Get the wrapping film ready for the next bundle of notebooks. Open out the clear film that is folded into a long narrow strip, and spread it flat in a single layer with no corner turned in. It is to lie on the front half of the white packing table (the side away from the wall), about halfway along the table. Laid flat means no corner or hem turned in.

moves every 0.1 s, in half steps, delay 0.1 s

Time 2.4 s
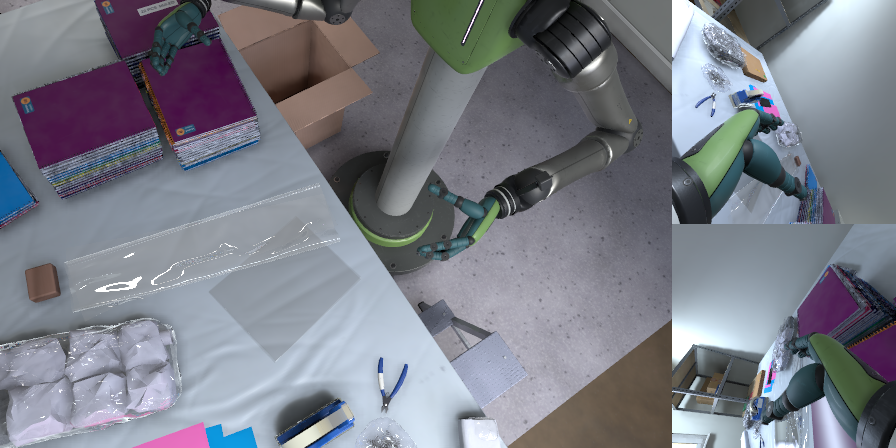C567 R440729443536487408411523462096t515488623i521606624m504606625r487607622l472604602e525756512 L566718346401492512514478597096t515512623i521394624m504394625r487393622l472396602e683738412

hold
Lm500502500
Li498500500m500519499r500511501l500502501
Li496500500m500544485r500542494l502524507
Li495500500m502556462r502564467l506554496
Lm502542456r503552448l507562468
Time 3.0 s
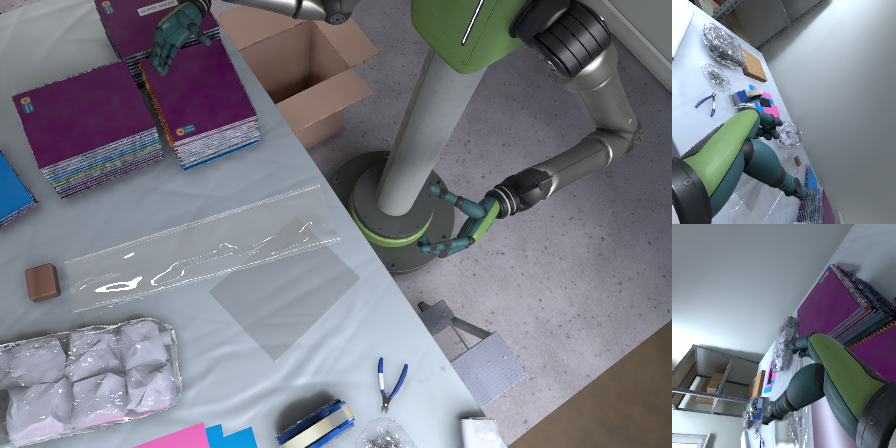C567 R440729443536487408411523462096t515488623i521606624m504606625r487607622l472604602e525756512 L566718346401492512514478597086t515512623i518395624m504427618r487421620l473410608e683738412

Li498500500m502519468r502525456l504539454
Ll502512462
Lm500501494r500500495l500500484
Lm500500495r500499495l501500495
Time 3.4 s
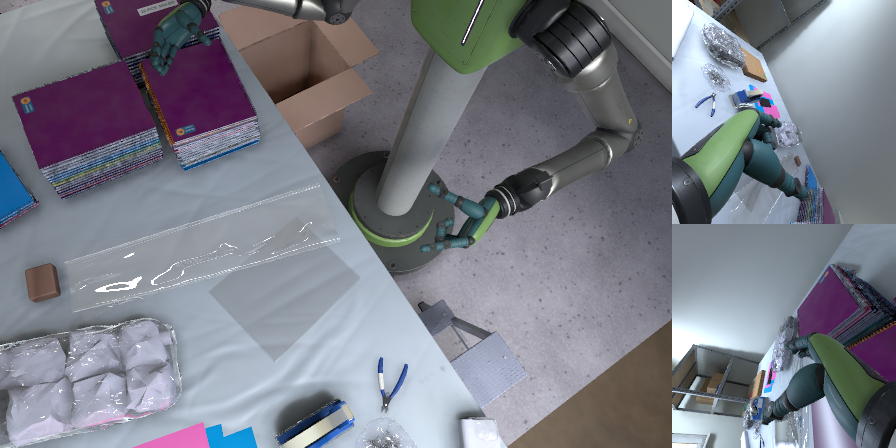C567 R440729443536487408411523462096t515488623i521606624m504606625r487607622l472604602e525756512 L566718346401492512514478597071t515512623i516395624m506457578r490461571l478461563e683738412

Rm500498500
Ri498500500m500481499r500489501l500498501
Ri496500500m500456485r500458494l502476507 Ll500499499
Ri495500500m502444462r502436467l506446496
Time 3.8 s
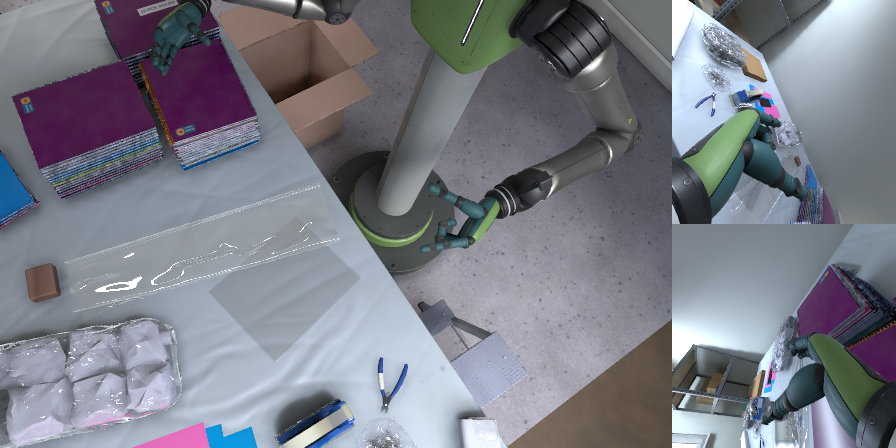C567 R440729443536487408411523462096t515488623i520606624m504595625r487600622l472603603e525756512 L566718346401492512514478597071t515512623i516395624m506457574r490460567l479462560e683738412

Rm502458456r503448447l507438468
Ri498500500m502481468r502475456l504461454
Rl502488463
Rm500499494l500501483
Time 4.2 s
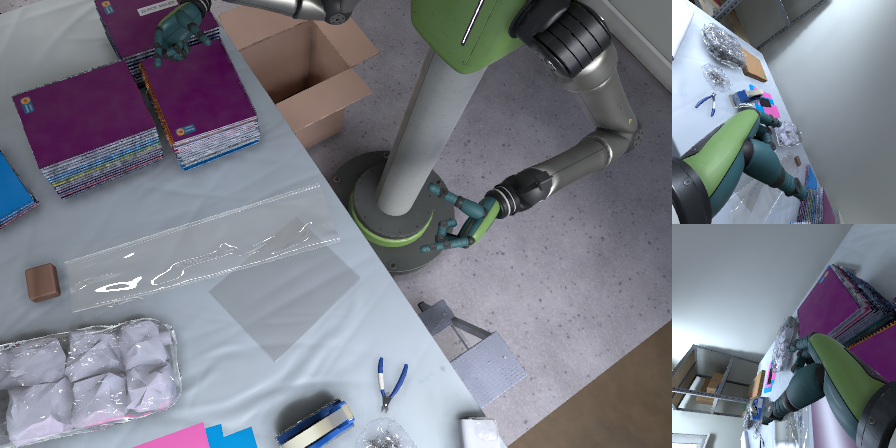C567 R440729443536487408411523462071t515488623i516604624m506544580r490539572l478538570e525756512 L566718346401492512514478597071t515512623i516395624m506457574r490460566l479461560e683738412

Rm500500495r500501495l501501494
Rl500500498 L500502500499500498500t500494501i499505501
Rr500500498 L499506502497502495500t500489501i500511501
Rr500500499 L495512505491502488500t500489501i500512501
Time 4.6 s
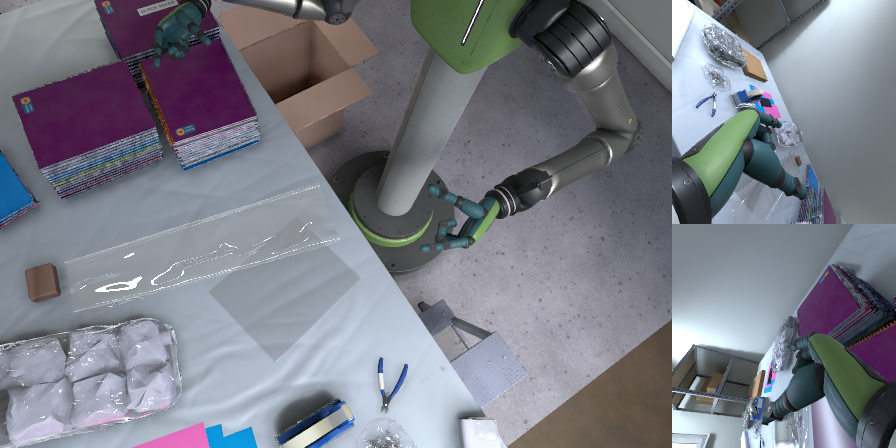C567 R440729443536487408411523462072t515488623i516605624m506543574r490540567l479539560e525756512 L566718346401493513514478597066t515509624i515398625m506457574r490460566l479461560e683738412

L492520508485504481500t500487500i500513500
Rr500501499 L490522511481506476500t500487500i500513500
L490528511480506472500t500487500i500513500
L489528513480506470500t500487500i500513500
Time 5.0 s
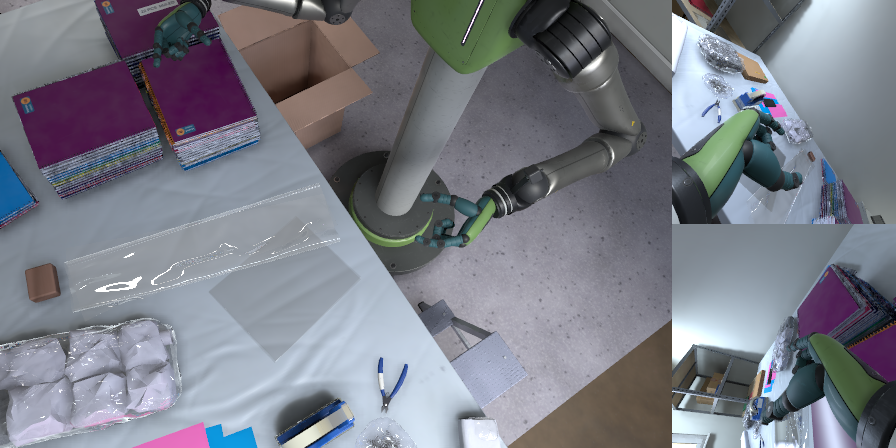C567 R440729443536487408411523462072t515488623i516605624m506543574r490540566l478539560e525756512 L564723348402509516515487598042t515493624i515415625m506457574r490460566l479461560e684737409

L489528513480506470500t500488500i500512500
L488528511480506470500t500490500i500511500
L487530514480508470500t500491500i500504500
L487530514478508473500t500498500i500504500
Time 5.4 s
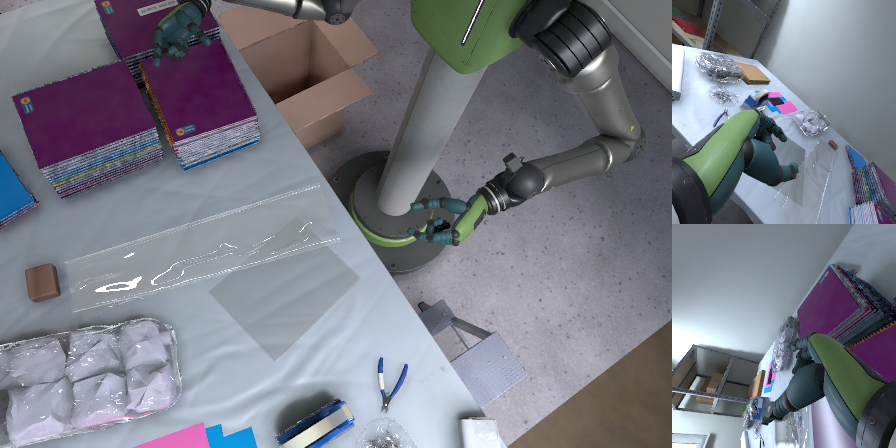C567 R440729443536487408411523462072t515488623i516605624m506543574r490540566l478539560e525756512 L562731351407534517518499598021t515479624i515429625m506457574r490460566l479461560e683737406

L487530514478506471500t500497500
L487528514480506470500i500504499
L485528514480506470500t501491498i501510498m500500498r500500498l500500498e489504472
L486530516478508471500t500498500i500502500m500499500r500500499l501500500e487506473
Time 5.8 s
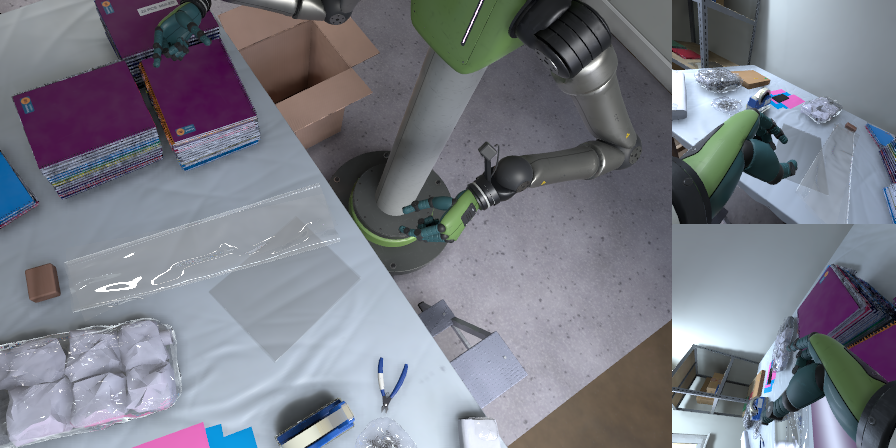C567 R440729443536487408411523462072t515488623i516605624m506543574r490540566l478539560e525756512 L559738354418556514524510597016t515476624i516432625m506457574r490460566l479461559e681738402

L488528516478508471500t500493498i500506499m500500499r500500498l500500499e481510476
L487530514480506470500t499503501i499495501m500500502r500500501l500500501e477512477
L485530514480506470500l500500501e475514476
L486530516480506472500e471514477
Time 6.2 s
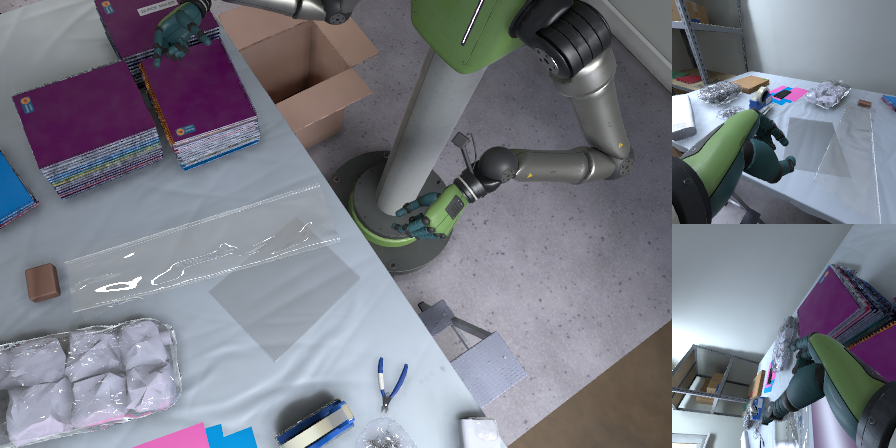C567 R440729443536487408411523462072t515488623i516605624m506543574r490540566l478539560e525756512 L557745357433574507532519593010t515471624i516435625m506457574r490460565l478461559e677740397

L486530516478508471500
L485532514478508471500
L483532515480506470500
L484530517480506470500
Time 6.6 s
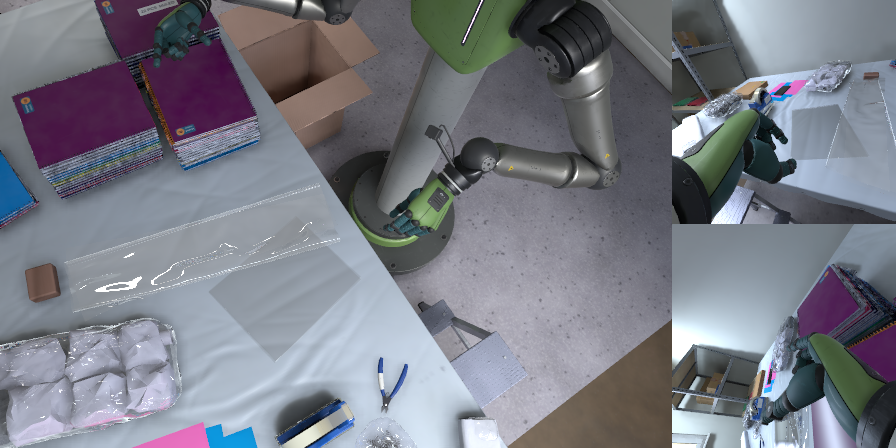C567 R440729443536487408411523462072t515488623i516605624m506543574r490540566l478539560e525756512 L554753360451587497541526587014t515474624i515432625m506457575r490460566l479461560e670744392

L486532516478506471500
L486532516478508473500
L484532517480508472500e462516489
L484532517480508478500e472512495
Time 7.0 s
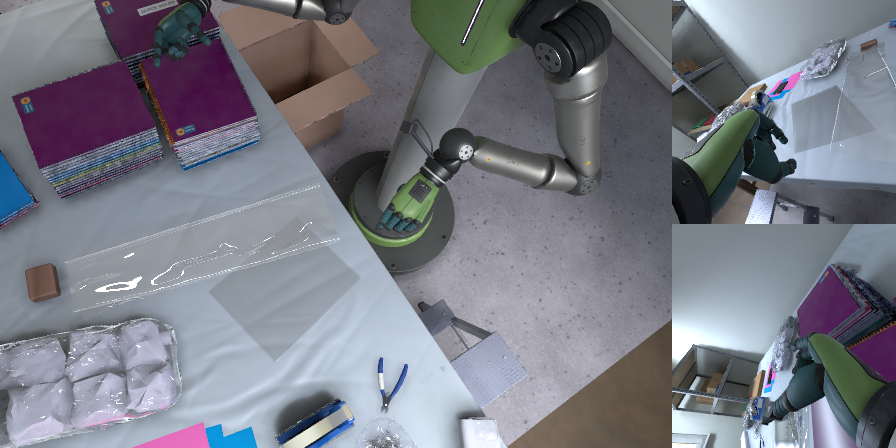C567 R440729443536487408411523462072t515488623i516605624m506543574r490540566l478539560e525756512 L552760363470594485552529580014t515474624i515432625m506457575r490460566l479461560e662749390

L484534517479508489500e489508507
L483534515478510502500
L482534511479514514500
L485536512478516520500
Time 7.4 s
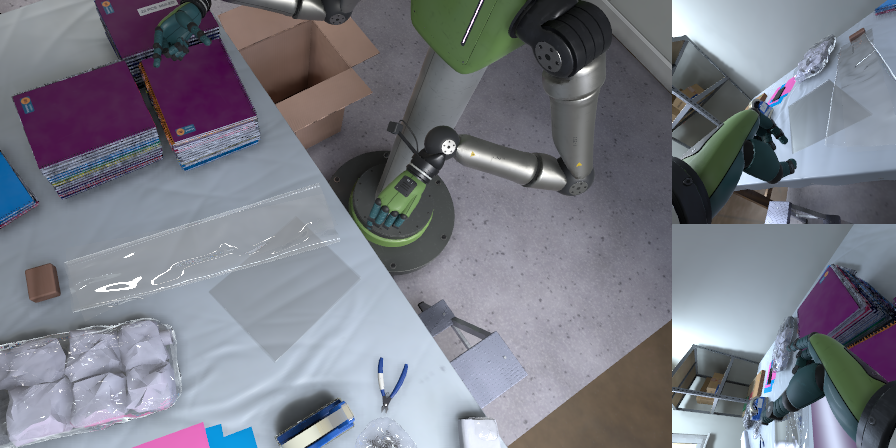C567 R440729443536487408411523462072t515488623i516605624m506543574r490540566l478539560e525756512 L548767365474592471558539571014t515474624i515432625m506457575r490460566l479461560e658750391

L485536512477518525500
L483536513478518526500
L482536511479518524500
L482536511479516524500
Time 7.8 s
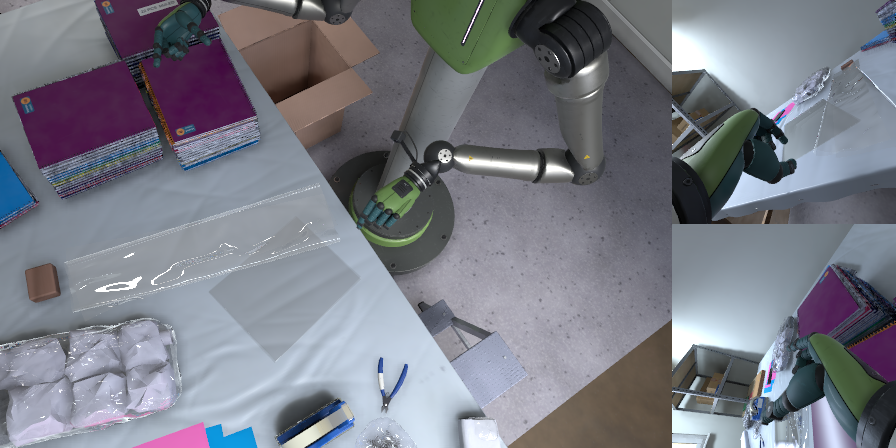C567 R440729443536487408411523462072t515488623i516605624m506543574r490540566l478539560e525756512 L544775367454580461558560555014t515474624i515432625m506457575r490460566l479461560e665749397

L482538511478516526500e498510540
L483536513479516524500e491508515
L484534510480516520500e487504481
L487526507484514517500e486500462
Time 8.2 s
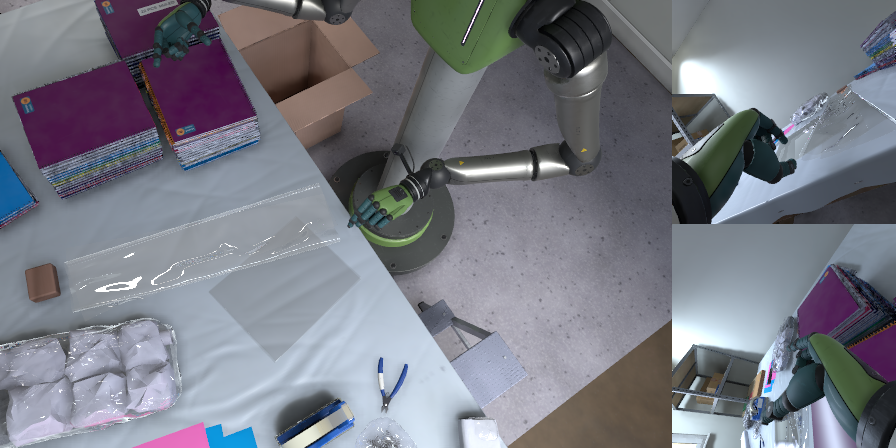C567 R440729443536487408411523462072t515488623i516605624m506543574r490540566l478539560e525756512 L540783369437564456552577538014t515474624i515432625m506457575r490460566l479461560e665750404

L491514504491510513500
L495508503496504507500
hold
hold
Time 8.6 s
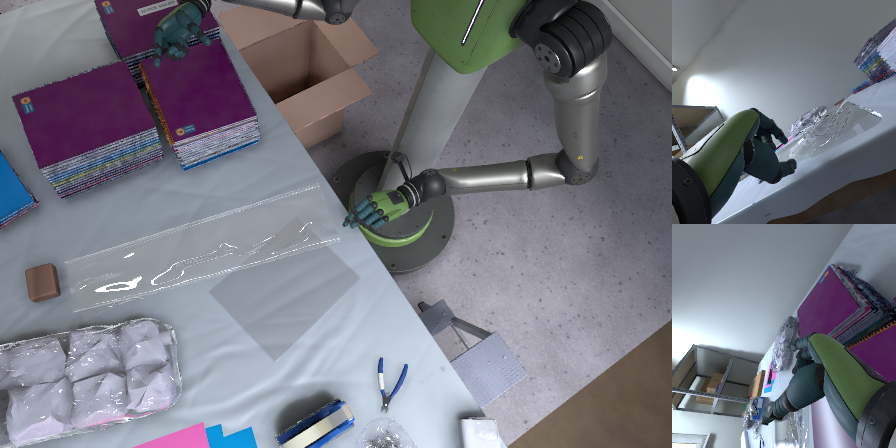C567 R440729443536487408411523462072t515488623i516605624m506543574r490540566l478539560e525756512 L538785370430556456548583530014t515474624i515432625m506457575r490460566l479461560e663750398

L499498498
L493500496
L486502493500502500500
L475504490
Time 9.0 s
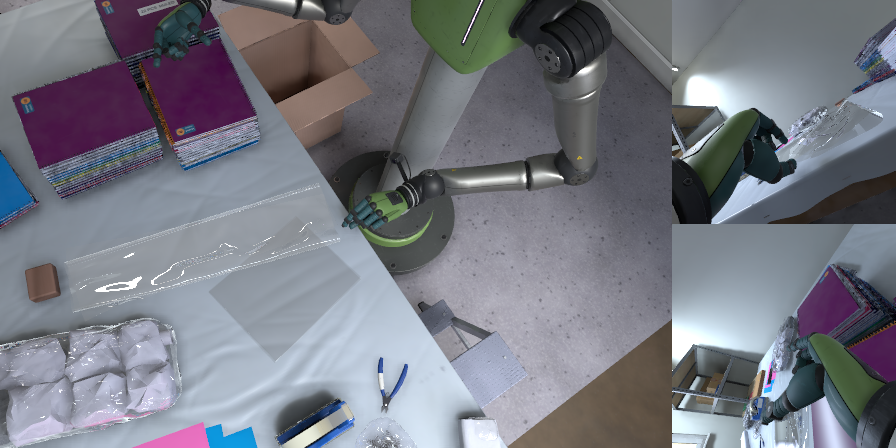C567 R440729443536487408411523462072t515488623i516605624m506543574r490540566l478539560e525756512 L537786370430556456548583530014t515474624i515432625m506457575r490460566l479461560e662751398

L468504488
L466502488
L470500487
L474500488
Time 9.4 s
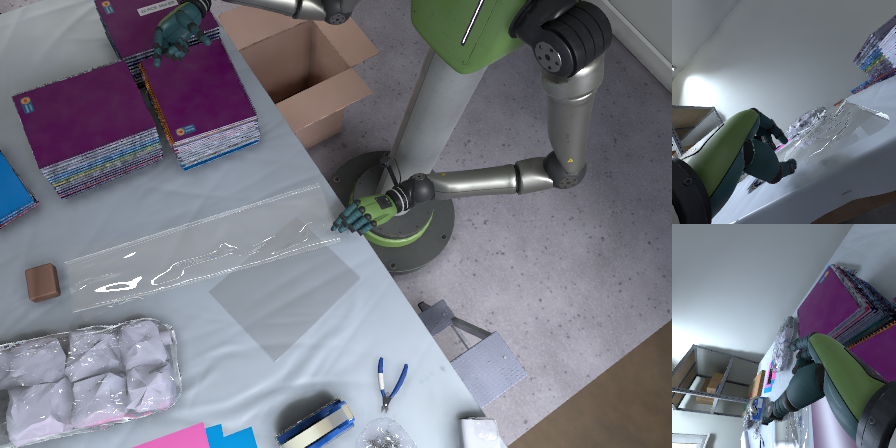C567 R440729443536487408411523462072t515488623i516605624m506543574r490540566l478539560e525756512 L530786367430556457548583530014t515474624i515432625m506457575r490460566l479461560e656753397

L475500490
L475496500498496501500
L476494510498492501500
L476490521500490500500
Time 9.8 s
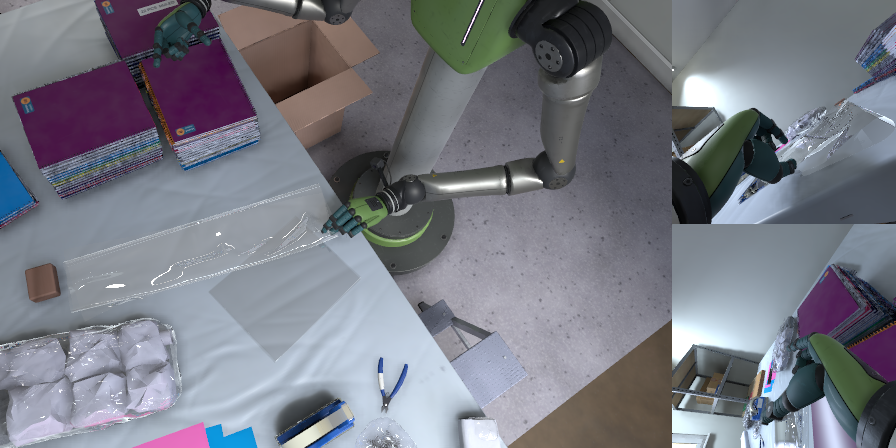C567 R440729443536487408411523462072t515488623i516605624m506543574r490540566l478539560e525756512 L525786366430556455547583530014t515474624i515432625m506457575r490460566l479461560e651755397

L477490529500486500500
L478490535500484500500
L480492541500482500500
L482494542500482500500e469510539
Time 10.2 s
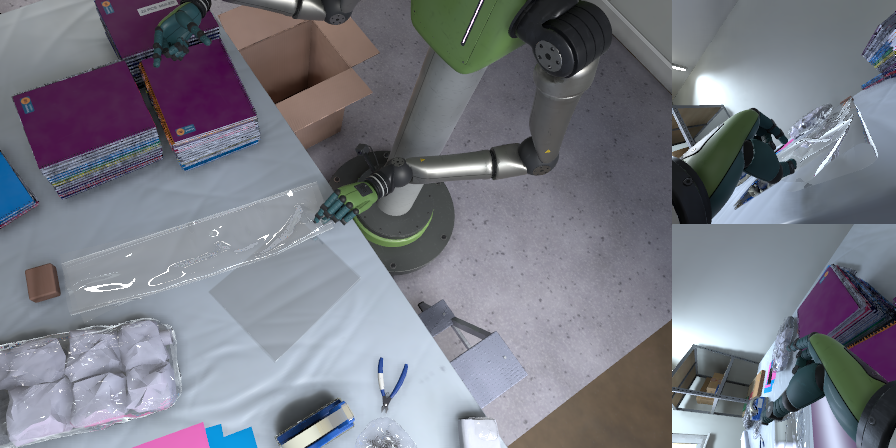C567 R440729443536487408411523462072t515488623i516605624m506543574r490540566l478539560e525756512 L520784372436556448544583535014t515474624i515432625m506457575r490460566l479461560e645759408

L483496544500484500500e468508521
L482496542500484500500e465508517
L483494539500484500500e463506518
L487496530500486500500e470504512
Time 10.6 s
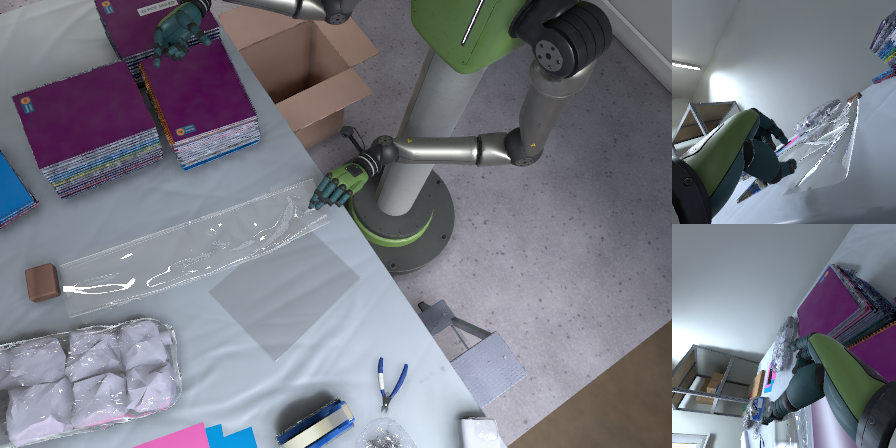C567 R440729443536487408411523462072t515488623i516605624m506543574r490540566l478539560e525756512 L516783382443556440539583541014t515474624i515432625m506457575r490460566l479461560e638761415

L491500521500490500500t500496500i499502500e478504504
L497502511t500494500i500504500e488502495
L502504506i500504500e496500486
L502506501t500495500i500505500e499500482
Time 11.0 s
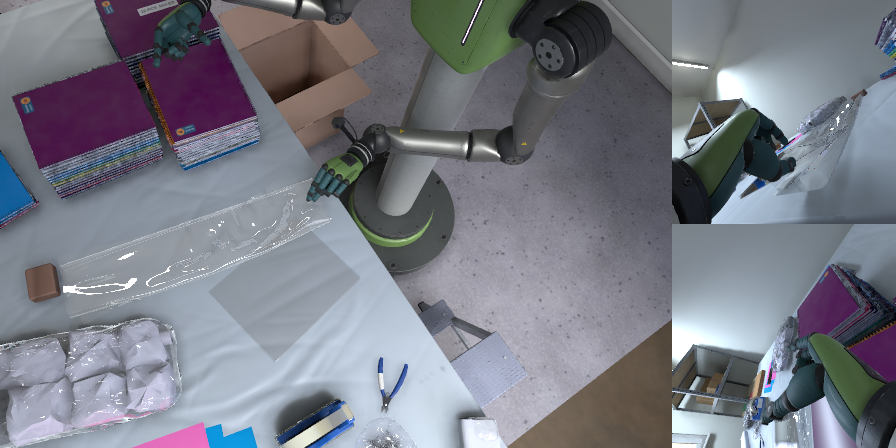C567 R440729443536487408411523462072t515488623i516605624m506543574r490540566l478539560e525756512 L515783385447556436536583543009t515470624i515434625m506457575r490460566l479461560e633762416

L501506502t500496500i500504500e498500484
L502506501t500496500i500505500e499500490
L503506503t500495500i500505500
L503506503t500495500i501505500
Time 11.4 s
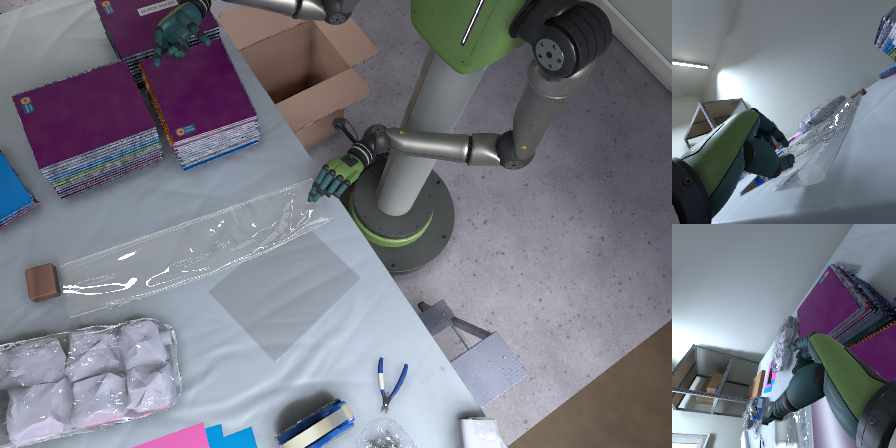C567 R440729443536487408411523462072t515488623i516605624m506543574r490540566l478539560e525756512 L516785386447556437536583543002t515465625i515440625m506457575r490460566l479461560e633762413

L503504503t500495500i501505500
L503504503t500495500i501505500
L502506501t500495500i500505500
Lt500494500i500505500
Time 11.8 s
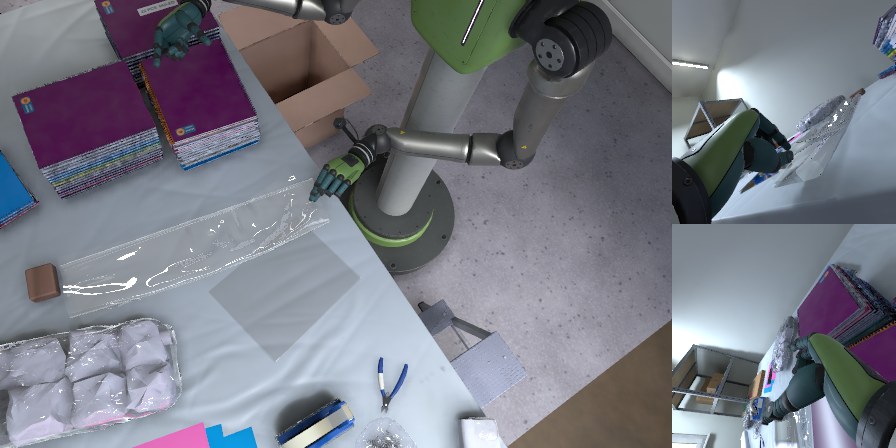C567 R440729443536487408411523462072t515488623i516605624m506543574r490540566l478539560e525756512 L516786387447556437536583543000t515460625i517445626m506457575r490460566l479461560e633762413

Li501506499
Lt500494499i501507498
Lt501494498i501507498m500500499
Lt501488496i502512496m500500497r500500497l500500498
Lt502484494i503516494l501500497
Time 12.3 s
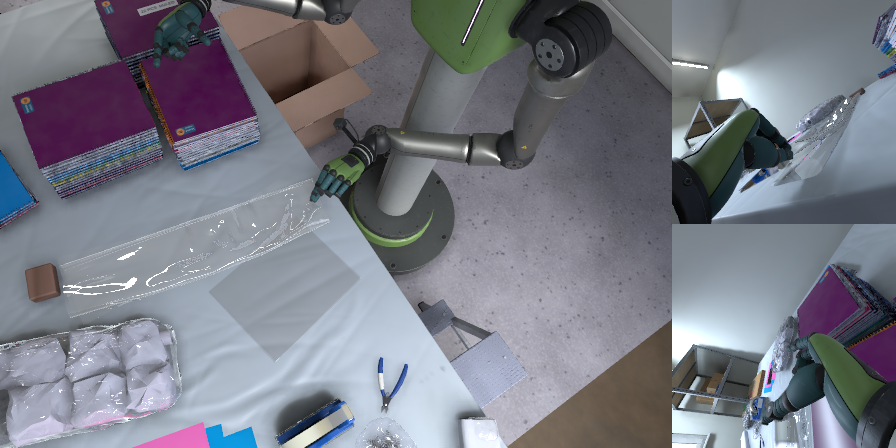C567 R440729443536487408411523462072t515488623i516605624m506543574r490540566l478539560e525756512 L516786386447556437536583543000t515458626i516448626m506457574r490460566l479461560e633762413

Lm500500497r500500497
Lm500500497r500500497l501499497
Lm500500497r500500497
Lt501485495m500500497r500500497l500500498
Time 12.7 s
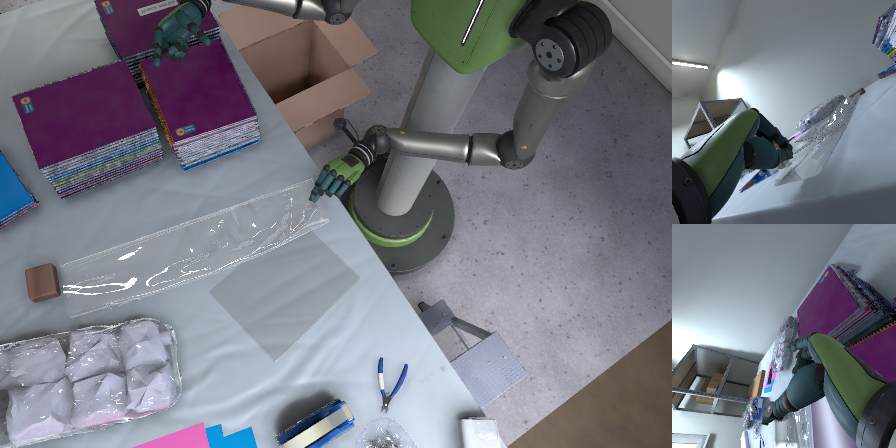C567 R440729443536487408411523462072t515488623i516605624m506543574r490540566l478539560e525756512 L516786386447556437536583543000t515457625i519449626m506457571r490460563l479461556e633762413

Lm500500497r500500497l500500498
Lm500500497l500500498
Lm500500497r500499497l500499498
Lm500500497l500499498
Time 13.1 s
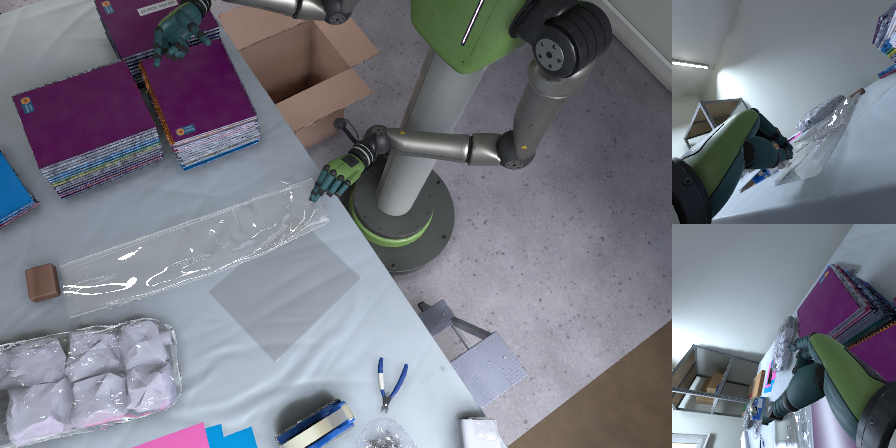C567 R440729443536487408411523462072t515488623i516605624m506543574r490540566l478539560e525756512 L516786386447556437536583543000t514458625i519449626m506457567r490460559l479460554e633762413

Lm500499498r500499498
Lm500499498r500499499l500499499
Lr500499499l500499499
Lm500499499r500499499
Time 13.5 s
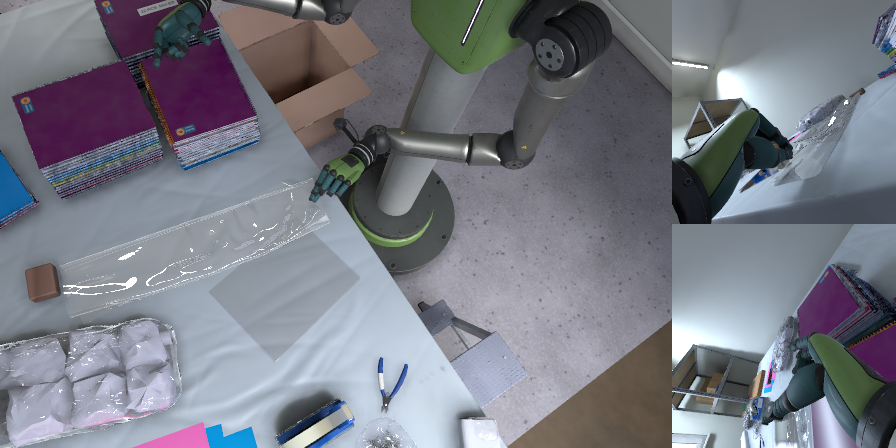C567 R440729443536487408411523462072t515488623i516605624m506543574r490540566l478539560e525756512 L516786386447556437536583543000t514458625i519449626m506456564r490459557l478459552e633762413

Lr500499499
Lr499499499
Lt501496498i499504499m500500501r499499501l501501501
Lt500499498i498501499m500501505r500501504l501502504
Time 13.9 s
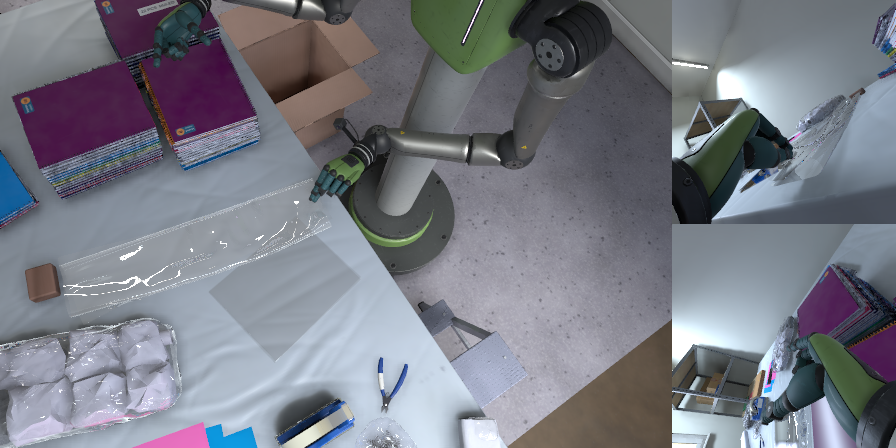C567 R440729443536487408411523462072t515488623i516605624m506543574r490540566l478539560e525756512 L516786386447556437536583543000t514458625i519449626m506455563r490458556l478458551e633762413

Lm500501507r500502506l501502505
Lt500495498i500504499m500501506l501501505
Lt501494498i501505498m500500503r500500502l500500502
Lm501500500
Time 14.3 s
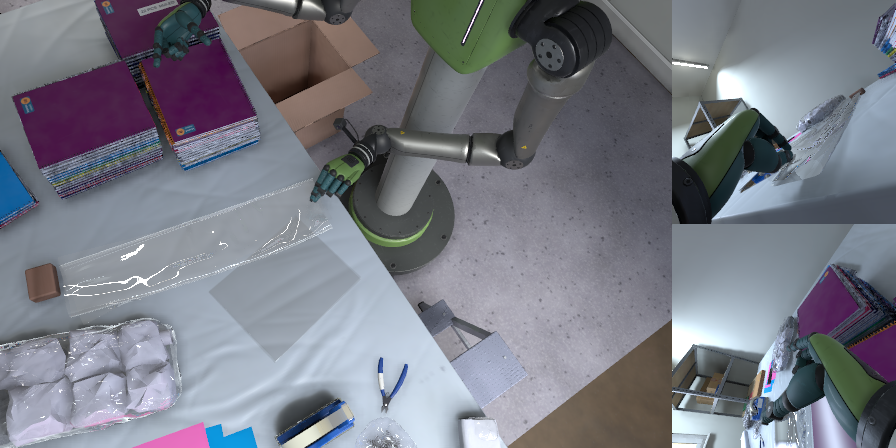C567 R440729443536487408411523462072t515488623i516605624m506543574r490540566l478539560e525756512 L516786386447556437536583543000t514459624i517447626m506456569r490459561l479460556e633762413

Li501505498m500500499r500500499l500500499
Lr500500499
Li501505499m500500499
Lt501496499
hold
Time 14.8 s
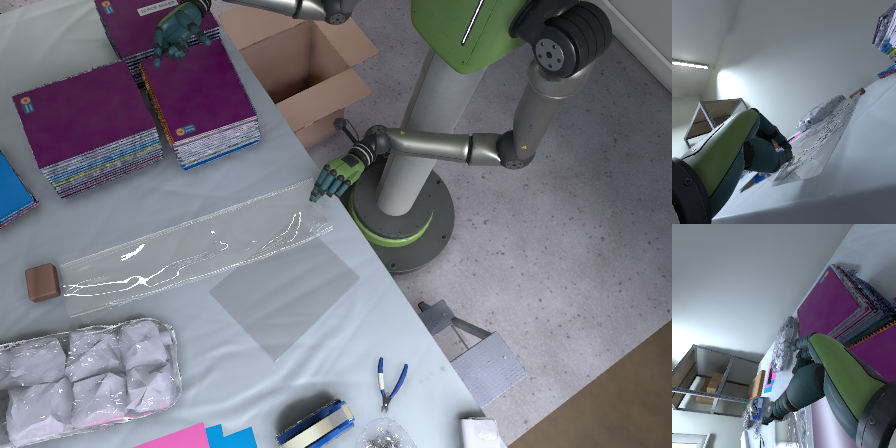C567 R440729443536487408411523462072t515488623i516605624m506543574r490540566l478539560e525756512 L516786386447556437536583543000t514458624i517447626m506456569r490459561l478460556e633762413

Lt501496498i501505498
L503496503t500499499i500500499m500500501
L508492506t500509500i499490501m500500503r500500502l500500502
L516490514t500516500i498481501m500500505r500501505l501501503
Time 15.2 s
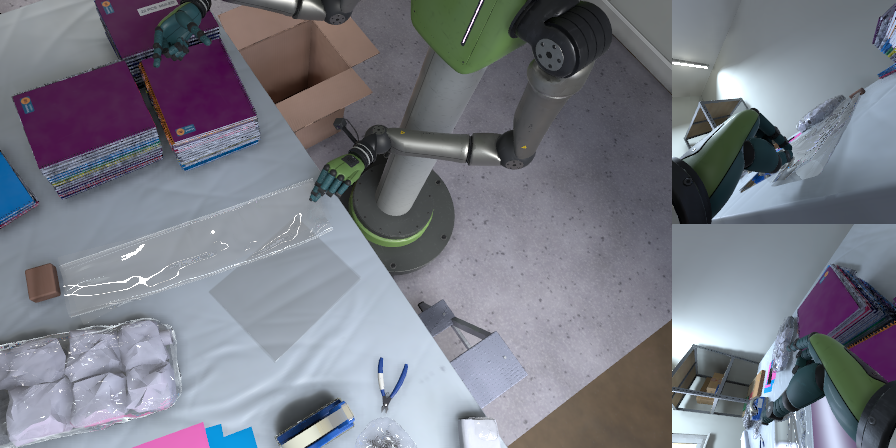C567 R440729443536487408411523462072t515488623i516605624m506543574r490540566l478539560e525756512 L516786387447556437536583543000t514459624i518448626m507456569r490459561l478460556e633762413

L524490521t500516500i498484500m500500505
L530492519500502500500r500500502l500500502
L529496509500506500500i499498499r500500501
L526500489500512500500t501501500l500500501
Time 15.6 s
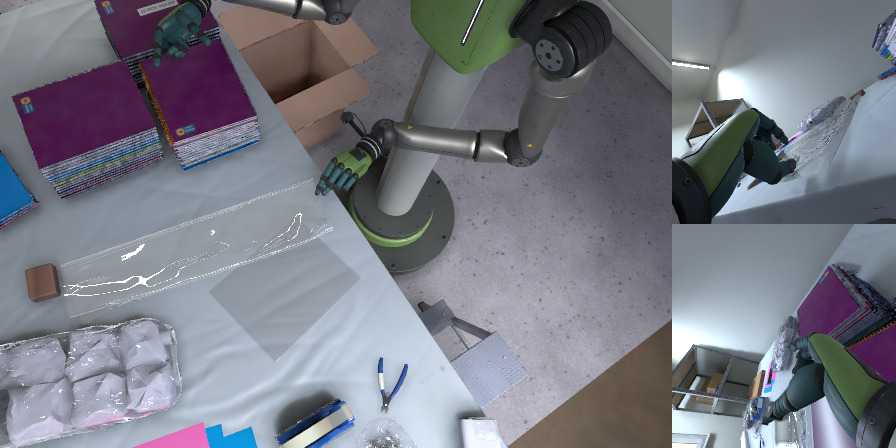C567 R440729443536487408411523462072t515488623i516605624m506543574r490540566l478539560e525756512 L521784390446556437537583543016t514475624i516431626m507456574r490460565l479461559e638761414

L525504471500518500500
L524506458500520500500
L521508455500520500500t500499500
L516510459501518502500
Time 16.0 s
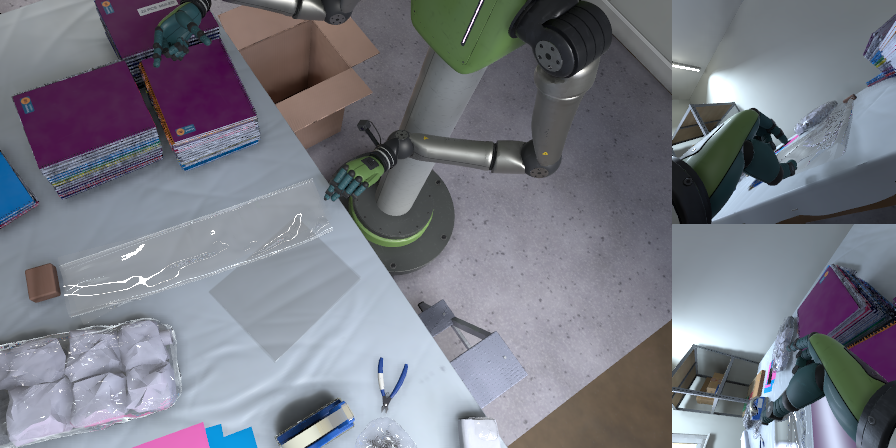C567 R440729443536487408411523462072t515488623i516605624m506543574r490540566l478539560e525756512 L527784385439556444541583538017t515476624i515431625m507456574r490460566l479461560e647758404

L513510463501516502500
L511508472500512500500
L508504481500506500500
L504502491500504500500
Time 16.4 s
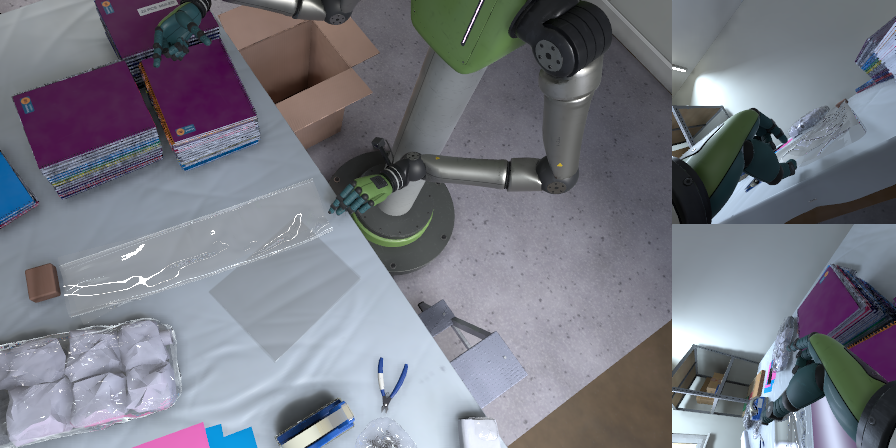C567 R440729443536487408411523462072t515488623i516605624m506543574r490540566l478539560e525756512 L529786378433556451545583533016t515475624i515431625m507456574r490460566l479461560e652754393

hold
hold
hold
L498500494
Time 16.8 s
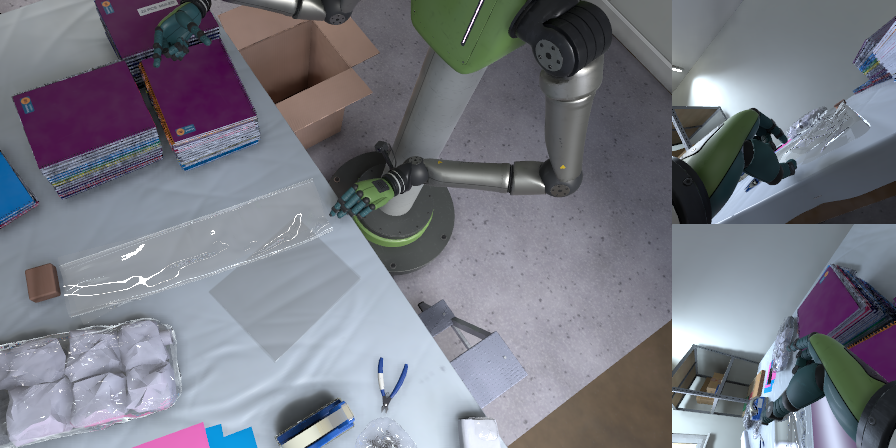C567 R440729443536487408411523462072t515488623i516605624m506543574r490540566l478539560e525756512 L530786377432556453546583532016t515475624i515431625m507456574r490460566l479461560e653753391

L499502488
L499502482
L498502478
L492502477
